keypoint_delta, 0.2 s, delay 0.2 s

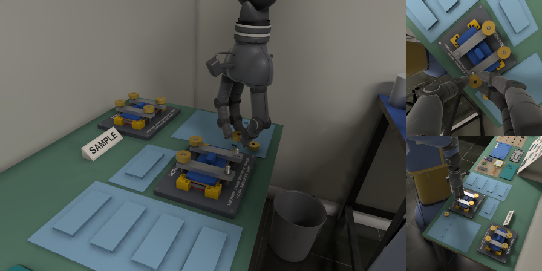R 85 257 469, 0 100 0, -48 0 88, 17, tips 0 -21 177, 15 18 178, -15 19 178. Camera 1157, 2 50 87, 100 -4 0

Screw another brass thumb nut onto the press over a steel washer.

R501509494492500512506500485t500513495i500491497m500491497
